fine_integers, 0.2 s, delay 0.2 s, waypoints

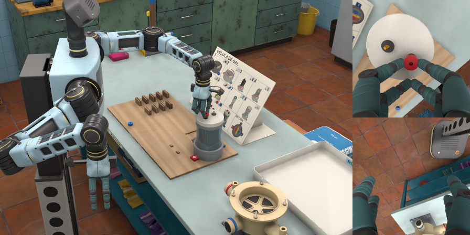R 132 -491 318, 0 0 -100, 0 100 0, 112, tips 19 -66 131, 19 66 131, -19 66 131, -19 -66 131. L 520 70 227, 0 0 -100, -48 -88 0, 17, tips 19 16 130, 19 -17 131, -19 -5 127, -19 5 127. Base. Camera 248 -1570 1248, 8 84 -53, 100 -10 0
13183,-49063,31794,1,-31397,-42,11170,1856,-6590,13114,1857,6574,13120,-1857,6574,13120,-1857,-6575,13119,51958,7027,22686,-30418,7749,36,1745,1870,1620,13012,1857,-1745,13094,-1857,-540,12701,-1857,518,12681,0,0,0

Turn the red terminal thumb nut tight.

13183,-49075,31790,1,-31398,-31,11170,1856,-6583,13117,1857,6567,13123,-1857,6567,13123,-1857,-6567,13123,53545,8054,22632,-22359,22019,57,359,1868,-233,12238,1857,1160,11594,-1857,1142,11713,-1857,-1156,11701,28,-44,-7
